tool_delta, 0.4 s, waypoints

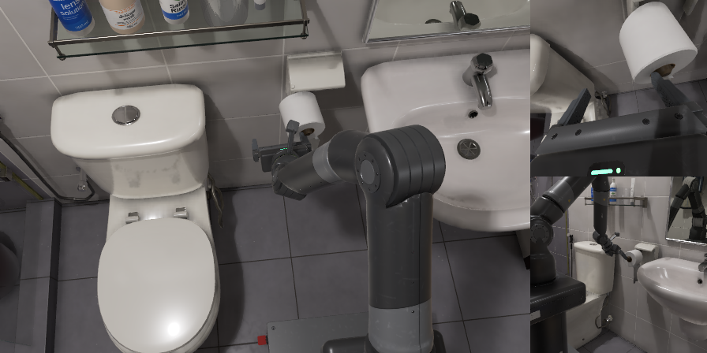R 25 1169 585, -11 64 76, 99 -1 15, 110. Camera 1511, -1 92 38, 100 1 0

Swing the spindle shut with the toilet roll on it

R505557507516500487501
